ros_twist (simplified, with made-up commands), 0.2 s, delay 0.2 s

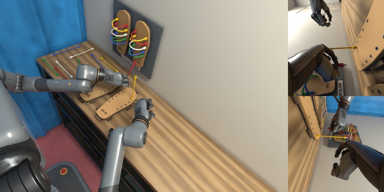R 580 -141 137, 87 -2 -49, 19 93 30, 8, tips 17 29 107, 25 64 109, 6 44 75, -13 40 67. L 611 84 106, 86 8 -50, -26 92 -30, 0, tips 18 -37 108, 24 -51 109, 6 -45 62, -14 -44 56. Base. Camera 166 -424 779, 51 42 -75, 75 -65 15

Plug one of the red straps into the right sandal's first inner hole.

right_twist: {linear: {x: 0.000, y: 0.000, z: 0.000}, angular: {x: 0.00, y: 0.00, z: 0.00}}
right_gripper: {position: 0.008}
right_thumb: {thumb_x: 0.000, thumb_y: 0.000, thumb_z: 0.000}
right_index: {index_x: 0.000, index_y: 0.000, index_z: 0.000}
right_middle: {middle_x: 0.000, middle_y: 0.000, middle_z: 0.000}
right_ring: {ring_x: 0.000, ring_y: 0.000, ring_z: 0.000}
left_twist: {linear: {x: 0.001, y: 0.000, z: -0.109}, angular: {x: -0.04, y: 0.01, z: 0.00}}
left_gripper: {position: 0.000}
left_thumb: {thumb_x: 0.000, thumb_y: 0.000, thumb_z: 0.000}
left_index: {index_x: 0.000, index_y: 0.000, index_z: 0.000}
left_middle: {middle_x: 0.000, middle_y: 0.000, middle_z: 0.000}
left_ring: {ring_x: 0.000, ring_y: 0.000, ring_z: 0.000}
cmd_vel: {linear: {x: 0.000, y: 0.000}, angular: {z: 0.00}}
